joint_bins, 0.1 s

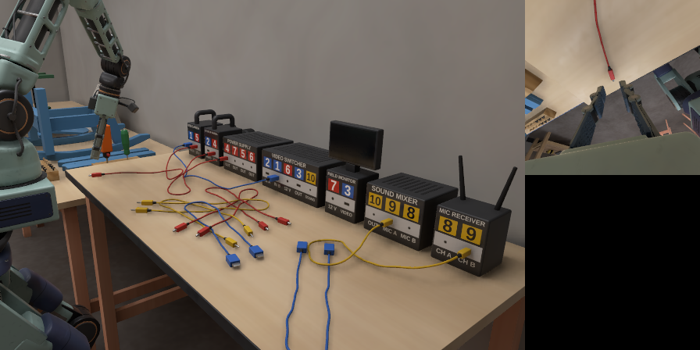R joints -18 28 25 110 5 54 -123, 309 312 85, -29 10 -95, -33 -94 0, 34. Torso joints 315. Base. Camera -68 -1044 415, 58 76 -30, 79 -61 0

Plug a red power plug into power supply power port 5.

127 130 128 128 127 126 128 63 128 128 128 128
